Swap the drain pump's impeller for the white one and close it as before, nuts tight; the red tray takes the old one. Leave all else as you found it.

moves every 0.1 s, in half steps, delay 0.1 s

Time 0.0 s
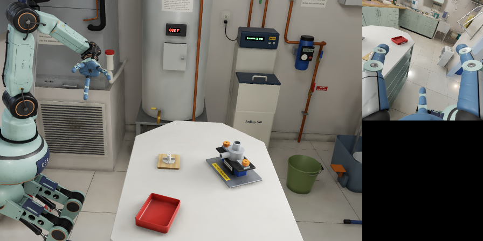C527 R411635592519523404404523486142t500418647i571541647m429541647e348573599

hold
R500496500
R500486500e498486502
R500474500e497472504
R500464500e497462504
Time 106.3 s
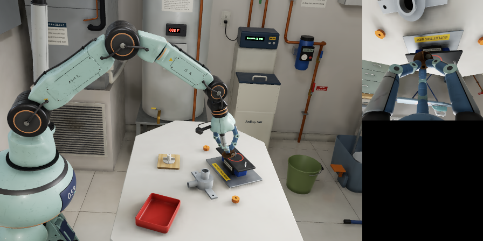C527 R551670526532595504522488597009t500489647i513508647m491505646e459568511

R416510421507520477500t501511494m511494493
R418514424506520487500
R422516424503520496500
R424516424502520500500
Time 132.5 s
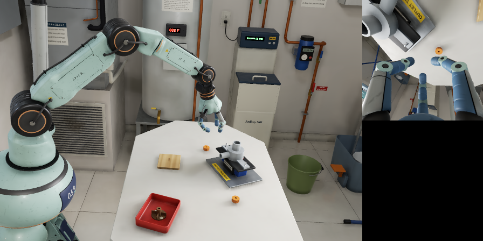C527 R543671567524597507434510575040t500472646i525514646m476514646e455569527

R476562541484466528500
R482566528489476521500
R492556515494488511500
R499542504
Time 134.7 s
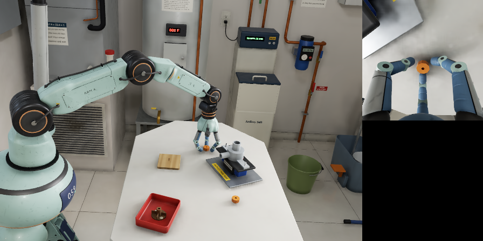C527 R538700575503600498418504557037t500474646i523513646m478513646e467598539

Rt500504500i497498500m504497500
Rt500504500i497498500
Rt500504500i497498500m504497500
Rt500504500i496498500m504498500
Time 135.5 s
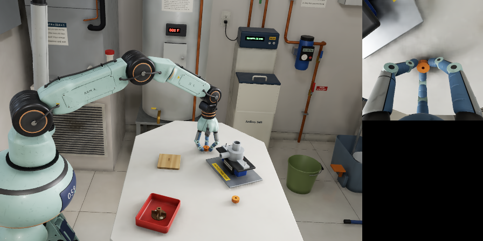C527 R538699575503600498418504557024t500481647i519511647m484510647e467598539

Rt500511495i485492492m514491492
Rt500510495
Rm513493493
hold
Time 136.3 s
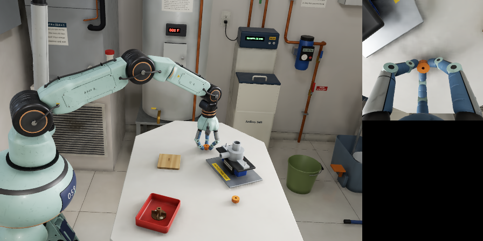C527 R538697575504600498418504557021t500482646i518510646m485508646e467597539

R514456476510478475500
R521452469511472467500
R523450465511468463500
R528448460505464464500
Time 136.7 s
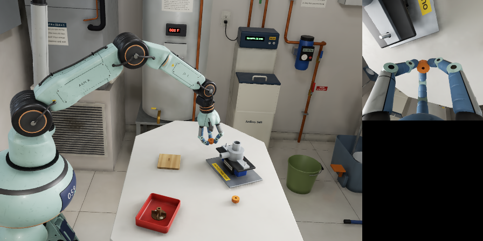C527 R543686570523597508411518542021t500482646i518510646m485508646e462582533

R535446456498462473500
R538452459488462498500
R539464465478464523500
R538470471475466533500
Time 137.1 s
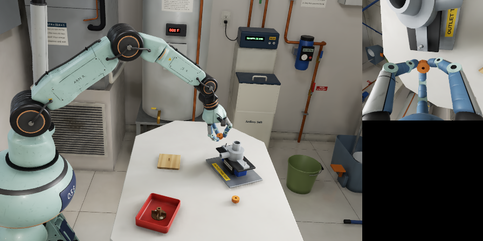C527 R550675561529595512405528515021t500482646i518510646m485509646e459573525

R532476474479470533500
R523486477484476526500
R514502486491484519500
R507518493495492509500
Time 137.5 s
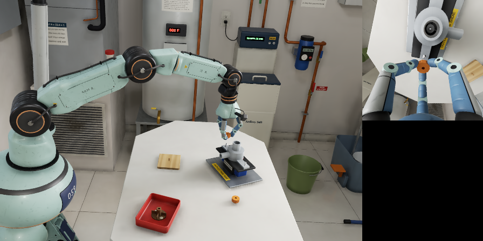C527 R556671555506600502401507492021t500482646i518510646m485509646e469591526

R502526498
R500516500
R500506500500500500500
Ri486491492m513494493
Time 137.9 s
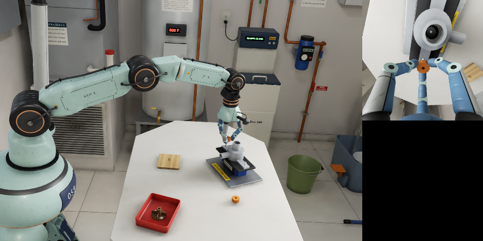C527 R556675555504600501401504490021t500482646i518510646m485509646e472599527

hold
hold
hold
hold
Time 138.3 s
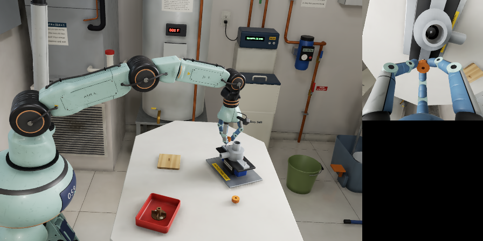C527 R556675555503600501401504490021t500482646i518509646m485509645e472599527

R499502504
R499504506
R499508504
R500508502
R500510500
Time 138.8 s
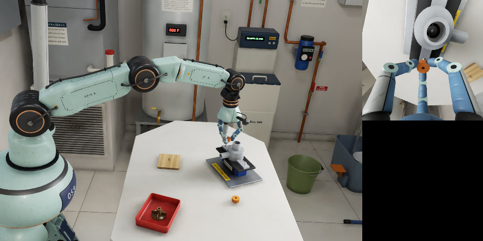C527 R556676555504600501401504490021t500482646i518509646m485509645e472600527

R500510500
R500510500
R500510500
hold
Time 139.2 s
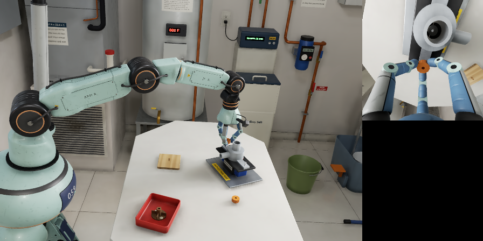C527 R556678555503600501401504490021t500482646i518509646m485509645e472601527

hold
Ri485493492m512493494
hold
R500502500
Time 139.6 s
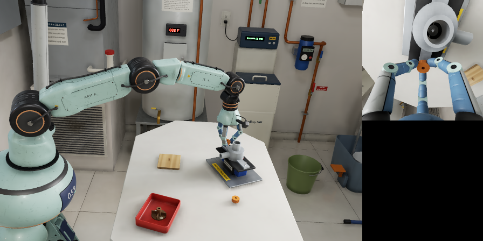C527 R556679555503600501401504490021t500482646i518510646m485509645e472601527

R500504500
R500508498i487492493m512494495
R500508498
R500504498500502500500
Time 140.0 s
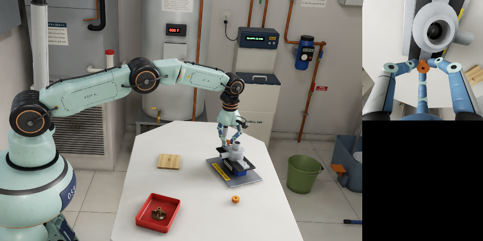C527 R556680555504600501401504490021t500482646i517510646m485509646e473601527

R500502498502516500500
R500500498502532500500
R500500498502552500500
R500500498500570500500
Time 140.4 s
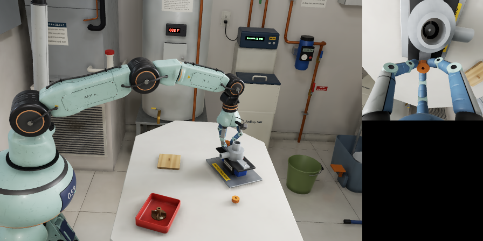C527 R556681555504600502400504501021t500482646i517510646m485509646e473601527

R500498500494588497500
R498498502489602494500
R498498502488606486500
R498498502489608480500
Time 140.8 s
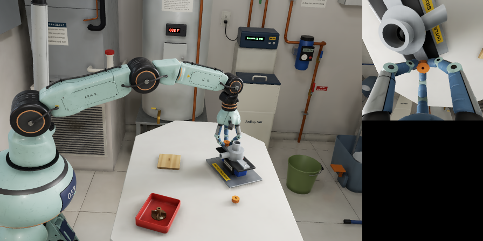C527 R556680555505600495420507560021t500482646i518509646m485509646e472602529

R498498500497606481500
R498498500506608485500i488494494
R498498500510608485500
R498498500510608485500
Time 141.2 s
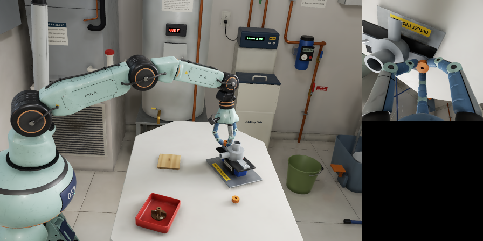C527 R556680555510598486490515598021t500481646i517509645m485508646e471600532

R498498500510606485500
R498498502512606486500
R498498502512606484500
R500498502510606483500i489494495m514494492
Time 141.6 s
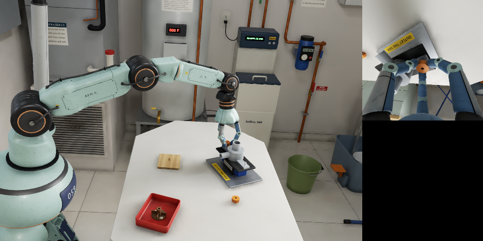C527 R556680555510599486566504575022t500481646i517510645m484509647e471600532

R500498502510608485500
R500498502512608486500
R502500502512606484500
R501498504510604483500
